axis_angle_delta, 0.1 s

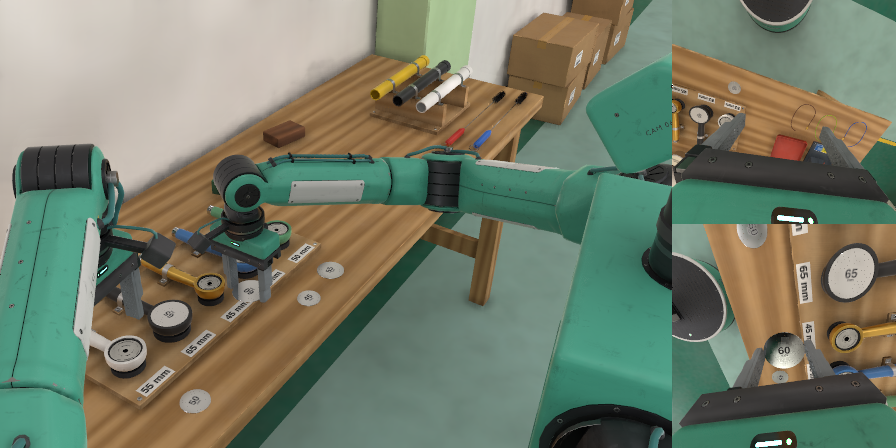R 654 -207 905, -1 -1 -100, 99 -14 -1, 59. L 623 166 1118, 0 0 -100, 0 100 0, 110. Camera 156 599 1681, 32 -76 -56, -92 -40 2

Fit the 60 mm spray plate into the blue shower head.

right position: 2.9 -4.4 0.1; rotation: -0.06 -0.11 -0.99 0.4; gripper: 5.5
left position: 0.0 0.0 0.0
